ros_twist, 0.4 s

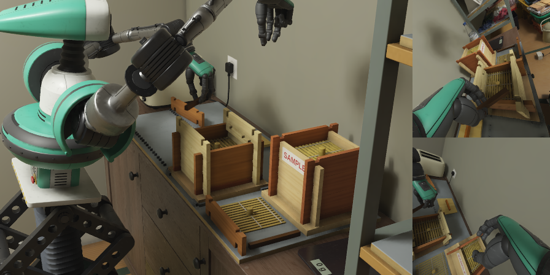R 497 -248 496, 0 1 -100, 82 57 0, 31, tips 15 24 124, 24 70 125, 6 69 125, -10 40 66, -21 39 59. L 444 47 248, 0 0 -100, -51 86 0, 7, tips 15 -36 124, 23 -58 125, 5 -58 125, -10 -39 63, -22 -39 57. Base. Camera -234 -1419 842, 39 82 -41, 90 -43 0

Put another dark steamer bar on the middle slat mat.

right_twist: {linear: {x: 0.000, y: 0.000, z: 0.000}, angular: {x: 0.00, y: 0.00, z: 0.00}}
right_gripper: {position: 0.031}
right_thumb: {thumb_x: 0.000, thumb_y: 0.000, thumb_z: 0.000}
right_index: {index_x: 0.000, index_y: 0.000, index_z: 0.000}
right_middle: {middle_x: 0.000, middle_y: 0.000, middle_z: 0.000}
right_ring: {ring_x: 0.000, ring_y: 0.000, ring_z: 0.000}
right_little: {little_x: 0.000, little_y: 0.000, little_z: 0.000}
left_twist: {linear: {x: 0.018, y: -0.153, z: -0.036}, angular: {x: 0.01, y: -0.01, z: -0.42}}
left_gripper: {position: 0.000}
left_thumb: {thumb_x: 0.000, thumb_y: 0.000, thumb_z: 0.000}
left_index: {index_x: 0.000, index_y: 0.000, index_z: 0.000}
left_middle: {middle_x: 0.000, middle_y: 0.000, middle_z: 0.000}
left_ring: {ring_x: 0.000, ring_y: 0.000, ring_z: 0.000}
left_little: {little_x: 0.000, little_y: 0.000, little_z: 0.000}
cmd_vel: {linear: {x: 0.000, y: 0.000}, angular: {z: 0.000}}
